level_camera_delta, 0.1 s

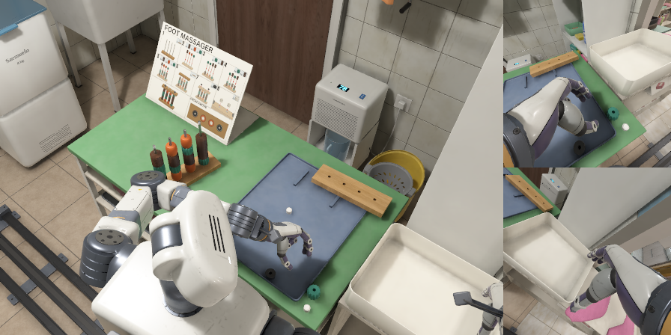R 485 914 371, 0 100 0, 48 0 88, 96, tips 15 -12 123, 21 106 124, 4 106 125, -13 107 122, -28 104 102. L 128 1080 601, 34 87 -37, -74 0 -67, 49, tips 15 -14 124, 24 -79 125, 6 -79 125, -10 -41 66, -21 -39 59. Base. Camera 1186, 0 76 65, 100 0 0

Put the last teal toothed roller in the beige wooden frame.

R500500500500500500500 L533523461500511500501t500501500i500500500r500500500l501500500 B500500500
